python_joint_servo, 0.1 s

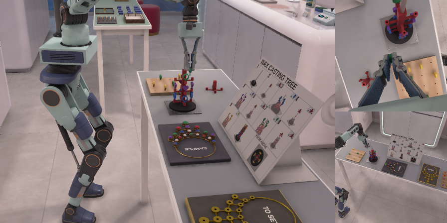R joints 56 58 68 83 -71 77 98, 585 -250 152, 6 -26 -96, -98 -20 0, 7. Torso joints 386. Base. Camera 516 -1766 658, -1 90 -43, 100 3 3
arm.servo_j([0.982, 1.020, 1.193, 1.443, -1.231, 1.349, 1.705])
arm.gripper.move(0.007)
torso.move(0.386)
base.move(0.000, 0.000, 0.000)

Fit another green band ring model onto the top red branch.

arm.servo_j([1.000, 1.030, 1.204, 1.322, -1.228, 1.390, 1.587])
arm.gripper.move(0.008)
